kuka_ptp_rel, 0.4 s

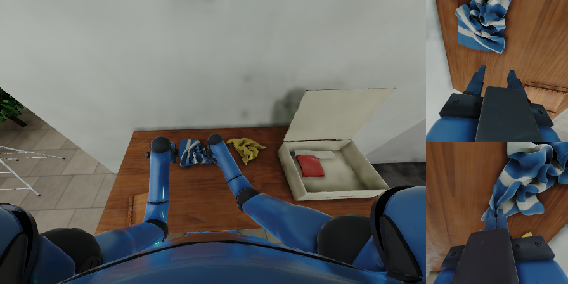R joints -22 23 74 -2 -91 -92, 562 -30 76, 11 1 -99, 91 40 10, 6. L joints -4 6 117 -1 -105 -87, 512 193 194, 31 0 -95, -95 0 -31, 51. Torso joints 756. Base. Camera 104 -3 873, 60 -3 -80, -4 -100 0

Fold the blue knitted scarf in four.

R: PTP_REL {A1 1.35, A2 -8.46, A3 16.40, A4 -1.24, A5 -4.40, A6 1.82}
R: GRIP(5.8)
